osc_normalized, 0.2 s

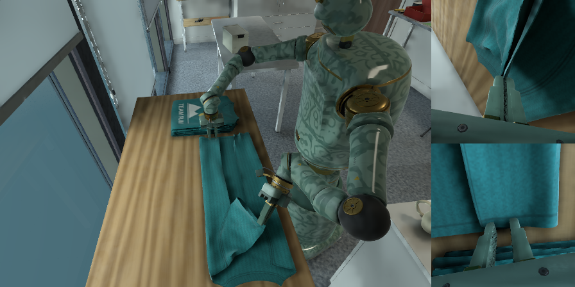R 530 -118 818, 0 1 -100, 98 21 0, 19. L 346 393 893, 46 56 -69, -65 -32 -69, 2. Base. Camera 456 806 1617, 5 -74 -68, -100 -3 -4

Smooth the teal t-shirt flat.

[0.000, 0.000, 0.000, 0.000, 0.000, 0.000, 0.65, 0.054, 0.029, 0.096, 0.032, 0.061, -0.027, 0.98, 0.000, 0.000, 0.000]
